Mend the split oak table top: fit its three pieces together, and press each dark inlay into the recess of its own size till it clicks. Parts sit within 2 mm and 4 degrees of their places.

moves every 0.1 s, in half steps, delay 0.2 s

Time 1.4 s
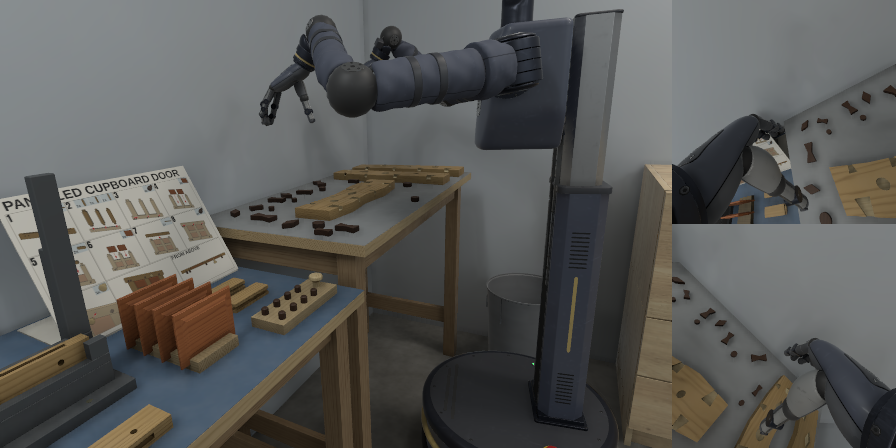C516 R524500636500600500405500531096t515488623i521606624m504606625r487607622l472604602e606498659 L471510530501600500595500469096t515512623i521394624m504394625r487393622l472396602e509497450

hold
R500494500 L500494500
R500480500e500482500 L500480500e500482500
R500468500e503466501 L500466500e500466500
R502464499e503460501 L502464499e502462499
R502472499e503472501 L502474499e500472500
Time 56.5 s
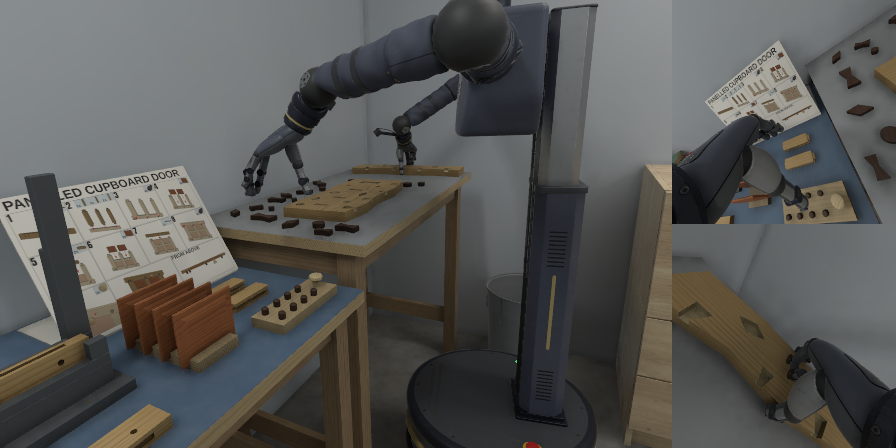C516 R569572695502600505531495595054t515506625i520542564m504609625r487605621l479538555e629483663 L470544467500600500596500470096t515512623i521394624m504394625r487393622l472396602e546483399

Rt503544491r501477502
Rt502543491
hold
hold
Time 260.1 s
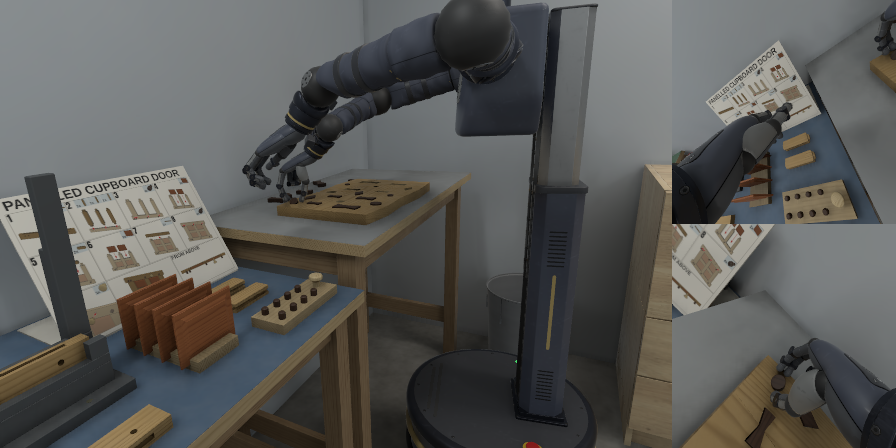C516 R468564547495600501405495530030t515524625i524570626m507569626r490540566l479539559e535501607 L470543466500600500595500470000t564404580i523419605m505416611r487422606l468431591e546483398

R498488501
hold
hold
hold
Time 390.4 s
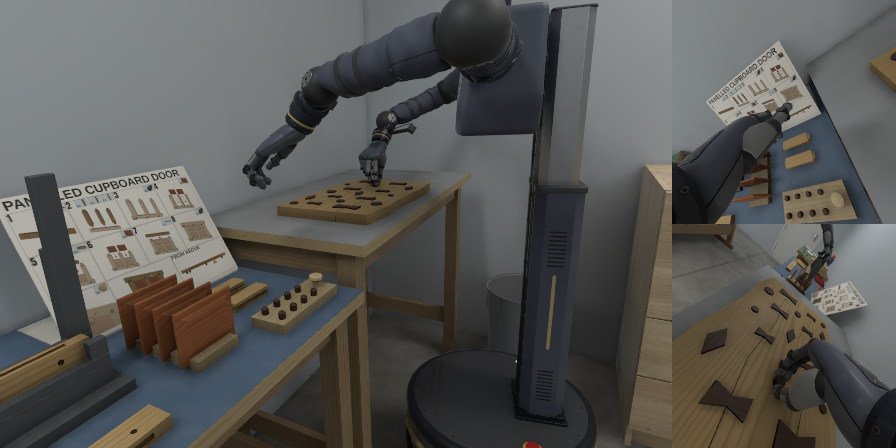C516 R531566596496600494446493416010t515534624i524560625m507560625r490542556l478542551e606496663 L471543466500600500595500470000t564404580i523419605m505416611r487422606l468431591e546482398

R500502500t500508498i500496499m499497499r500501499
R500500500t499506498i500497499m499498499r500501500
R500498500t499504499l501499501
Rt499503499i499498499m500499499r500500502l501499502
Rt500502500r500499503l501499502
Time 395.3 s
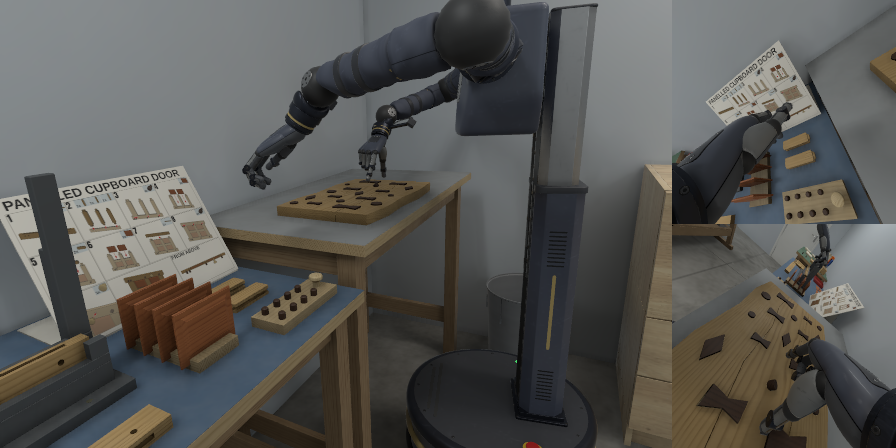C516 R531561596496600494446493416071t515488623i516604624m506543578r490540566l478540559e607494664 L471543466500600500595500470000t564404580i523419605m505416611r487422606l468431591e546482398

R500502500500492500500t500514501i500487501
R499504498502488499500t500512497i500487493
R499504498502486499500t500511491i500487486
R497504499502486499500t501513483i501489483e486498500
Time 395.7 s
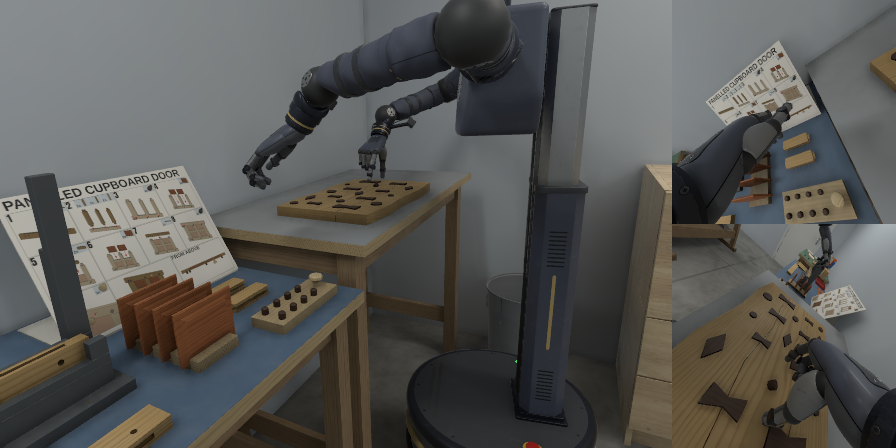C516 R531561596497600494449493414055t515499624i515594625m506544575r490540566l478540559e606494663 L471543466500600500595500470000t564404580i523419605m505416611r487422606l468431591e546482398

R500504500502488499500i501491490
R500504500502488499500t501511491i502490496
R500504500502486499500t499501500i500501500m500500499l501500500
R499504498502486499500t500500499i500499499l501499501
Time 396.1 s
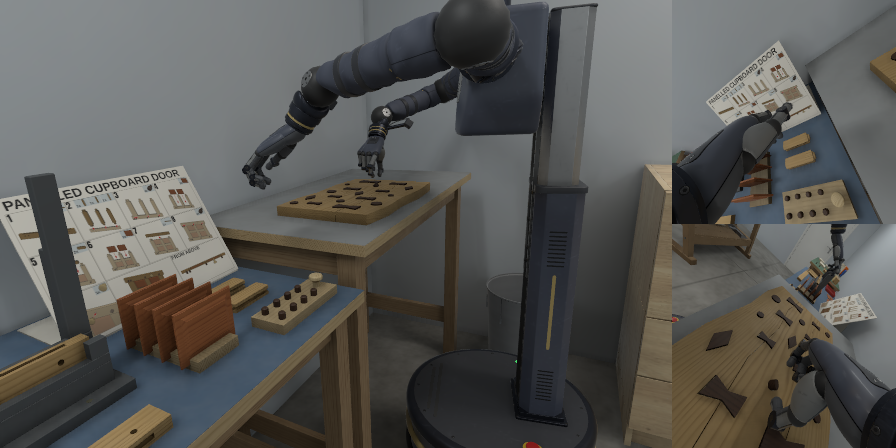C516 R531562596498600495458495409030t516515609i516577608m506544575r490540566l478540559e603495663 L470543466500600500595500470000t564404580i523419605m505416611r487422606l468431591e546482398

R497504499503486501500t500504499i500497500
R498504501502486499500t500502499
R500504500500486500500t500504499
R500504500500488500500t500503500
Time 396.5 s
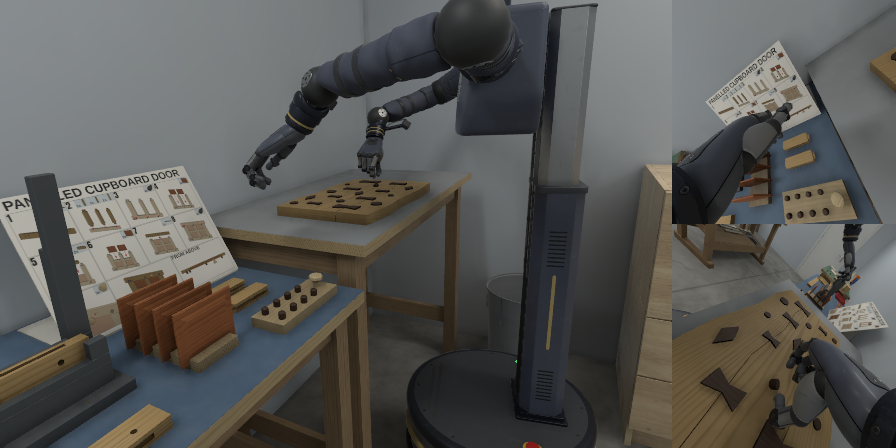C516 R531563596499600497468497405025t516518607i517573608m506544574r490540566l479539560e600496663 L470543466500600500595500470000t564404580i523419605m505416611r487422606l468431591e546482398

R499506498502488499500t501503500
R499504498503486501500
R499504498503486501500t500499499i500499499r500500499l500501499
R500504500502486499500t500499500r499500500
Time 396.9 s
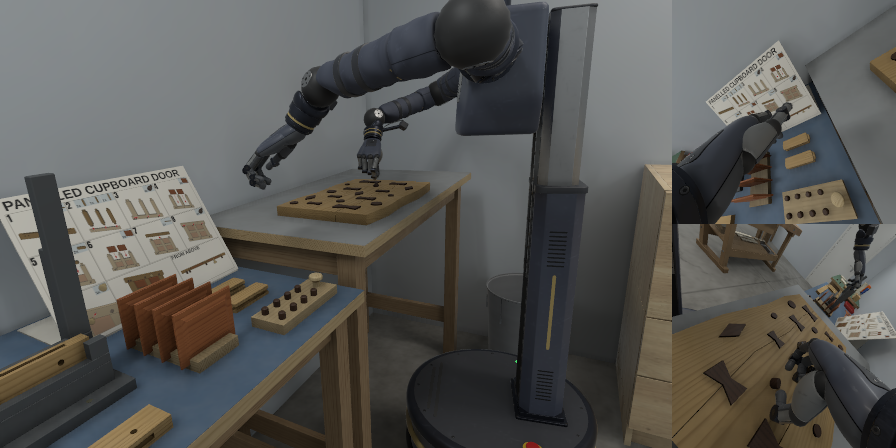C516 R530564595500600497478497403019t516523607i517570608m506544574r490540566l479539560e597497662 L471543466500600500595500470000t564404580i523419605m505416611r487422606l468431591e546482398

R500504500502486499500t500500499r500500499l500500499
R498504501503488501500t500501500i500499500m500500499
R497504499502488499500r500501499l500500499
R499504498500490500500i500500501m500500501r500500501l500500501
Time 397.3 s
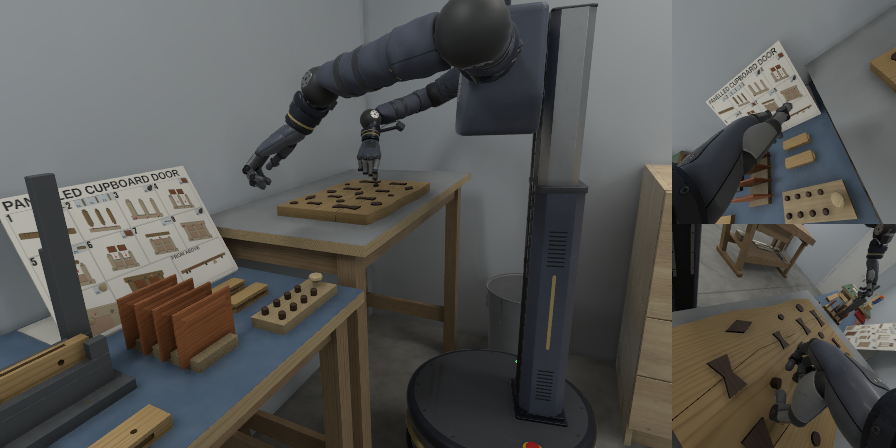C516 R530565595500600499488499401019t517523606i517569607m506544574r490540566l479539559e594498661 L471543466500600500595500470000t564404580i523419605m505416611r487422606l468431591e546482398

R500506500500494500500t500501500i500501500
R501518502r500500501
R502526499
R502522499
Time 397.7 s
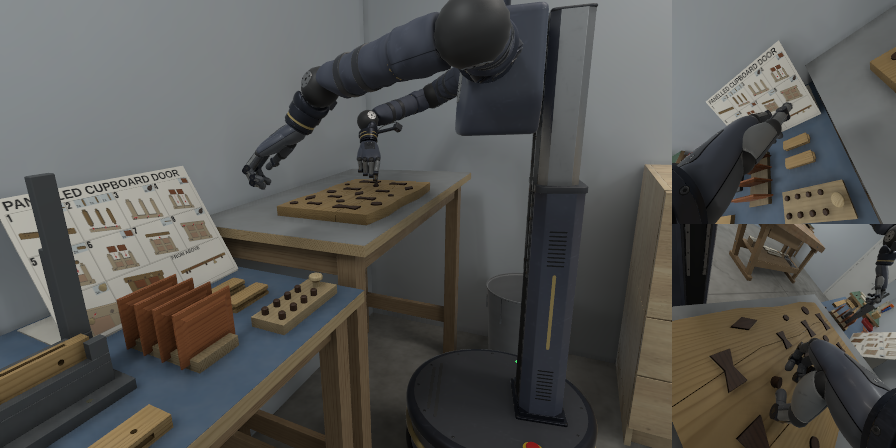C516 R530566595500600500496500400017t517524606i517569608m506544574r490540566l479539559e592499660 L470543466500600500595500470000t564404580i523419605m505416611r487422606l468431591e546482398

R500514500
hold
hold
Ri500500501
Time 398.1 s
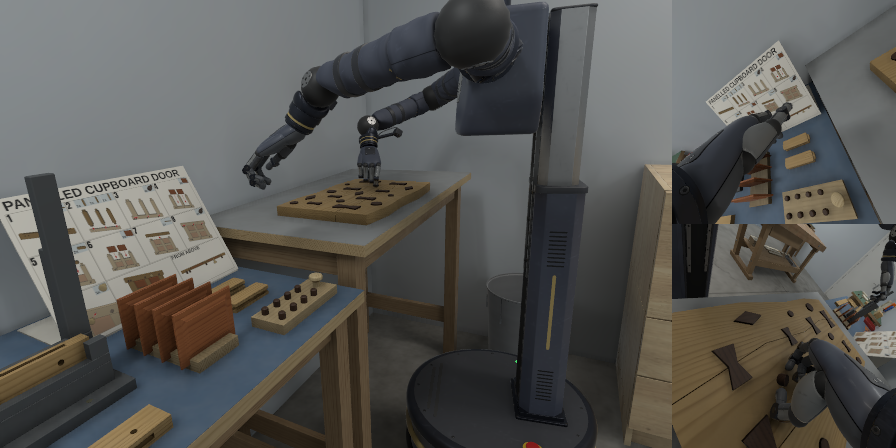C516 R530571595500600499496499400017t517525606i517570607m506544574r490540566l478539560e592501660 L470543466500600500595500470000t564404580i523419605m505416611r487422606l468431591e546482398

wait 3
Rt501503500i500497500
Rt501511500i501489500
Rt500502500i500498500m500500499l500500499
Rt500503499i500497499m500500497r500500497l500500498
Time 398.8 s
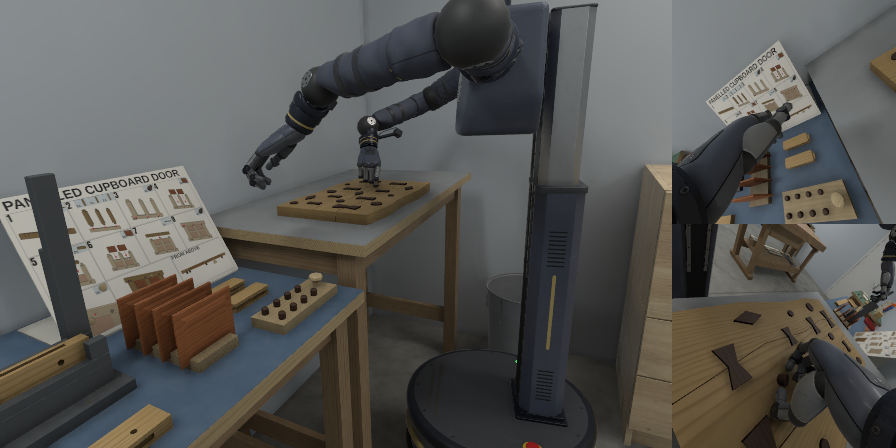C516 R530570595500600499496499400014t517526606i517568607m506544574r490540566l478539560e592501660 L471543466500600500595500470000t564404580i523419605m505416611r487422606l468431591e546482398

Rt501504497i501495497m500500497l501500497
Rt501506498m500500497r500500497l501501497
Rt501505498i501495498m500500497r500500497
Rt500505499i501495499m500500497r500500497l501501498
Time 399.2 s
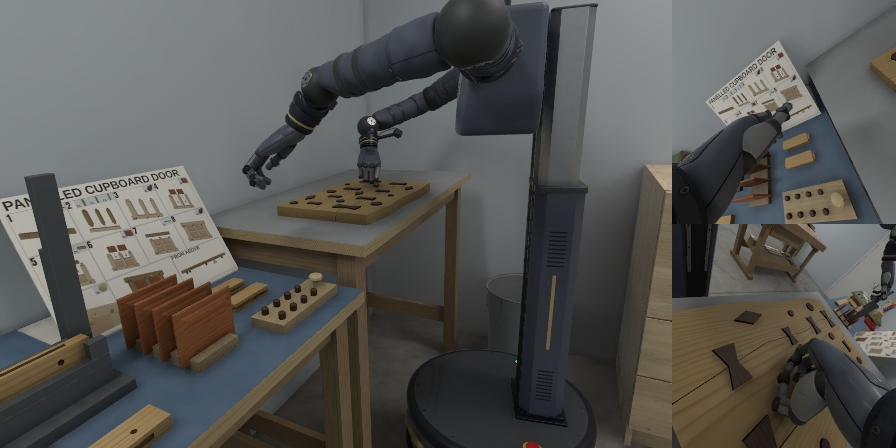C516 R530571595500600500496500400005t518532605i518562606m506544571r490540563l479539557e592501660 L471543466500600500595500470000t564404580i523419605m505416611r487422606l468431591e546482398

Rm500500497r500500497l500500498
R500500500t500506498m500500497r500500497l500500498
Ri501494498m500500497l500500498
Rm500500497r500501498l500501498
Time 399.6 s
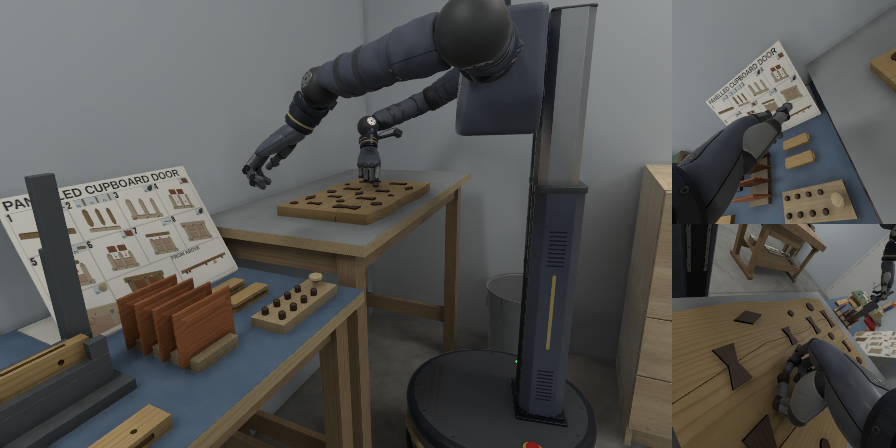C516 R530571595500600500496500400004t518533606i518561607m506544567r490540560l479540554e592501660 L470543466500600500595500470000t564404580i523419605m505416611r487422606l468431591e546482398

hold
Rm500501498r500501498l500501498
R500498500
R500494500
R500488500r499502499
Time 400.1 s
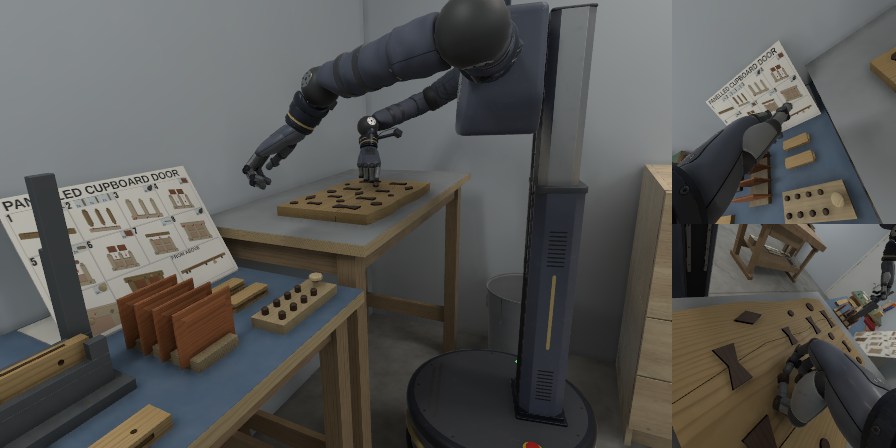C516 R530571595500600500496500400004t517533606i519561607m506544564r490541557l478541552e592501660 L471543466500600500595500470000t564404580i523419605m505416611r487422606l468431591e546482398

R500486500e497488502
R500478500
R500472500
R500480500
